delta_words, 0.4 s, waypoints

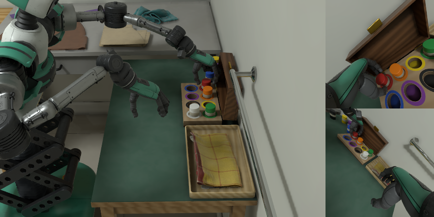R -60 736 1028, 0 100 0, 97 0 26, 63, tips 15 8 124, 21 86 125, 4 86 125, -13 87 122, -27 89 109. L 156 835 1366, 9 100 0, -100 9 2, 45, tips 15 -17 124, 24 -77 125, 6 -77 126, -10 -41 65, -22 -39 59. Base. Camera 898, -1 58 82, 100 2 0

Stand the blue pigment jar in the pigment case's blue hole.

R right 0 open 1t500500500i500500500m500500500r500501500l500500500 L up 15 open 1t500500500i500499500m500500500r500500501l500500500 B500500500
